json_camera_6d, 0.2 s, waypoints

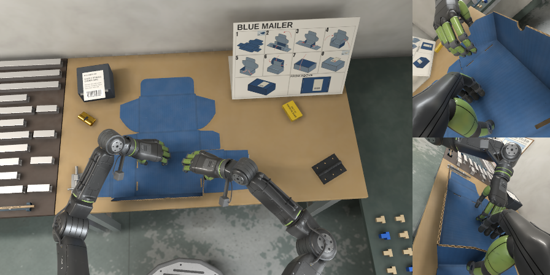R -33 120 1271, -23 26 94, -90 -42 -10, 58, tips 15 10 124, 21 82 125, 4 83 125, -12 83 122, -28 85 109. L -182 87 1327, 1 34 94, -100 5 -1, 48, tips 15 -15 124, 21 -78 125, 4 -78 125, -12 -79 122, -27 -81 109. Base. Camera 1290, 0 -35 -94
{"right": {"position": [-0.033, 0.120, 1.271], "rotation": [-0.362, 0.871, -0.332, -0.904, -0.415, -0.103], "gripper": 0.058, "thumb": [0.015, 0.010, 0.124], "index": [0.021, 0.082, 0.125], "middle": [0.004, 0.083, 0.125], "ring": [-0.012, 0.083, 0.122], "little": [-0.028, 0.085, 0.109]}, "left": {"position": [-0.182, 0.087, 1.327], "rotation": [0.051, 0.941, -0.335, -0.999, 0.050, -0.011], "gripper": 0.048, "thumb": [0.015, -0.015, 0.124], "index": [0.021, -0.078, 0.125], "middle": [0.004, -0.078, 0.125], "ring": [-0.012, -0.079, 0.122], "little": [-0.027, -0.081, 0.109]}, "base": [0.000, 0.000, 0.000]}

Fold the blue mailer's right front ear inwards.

{"right": {"position": [-0.061, 0.125, 1.268], "rotation": [-0.203, 0.915, -0.348, -0.950, -0.271, -0.157], "gripper": 0.055, "thumb": [0.015, 0.012, 0.124], "index": [0.021, 0.082, 0.125], "middle": [0.004, 0.083, 0.125], "ring": [-0.012, 0.083, 0.122], "little": [-0.028, 0.085, 0.109]}, "left": {"position": [-0.183, 0.095, 1.344], "rotation": [0.045, 0.938, -0.343, -0.999, 0.043, -0.012], "gripper": 0.046, "thumb": [0.013, -0.020, 0.124], "index": [0.022, -0.084, 0.126], "middle": [0.004, -0.078, 0.125], "ring": [-0.012, -0.080, 0.122], "little": [-0.027, -0.081, 0.109]}, "base": [0.000, 0.000, 0.000]}
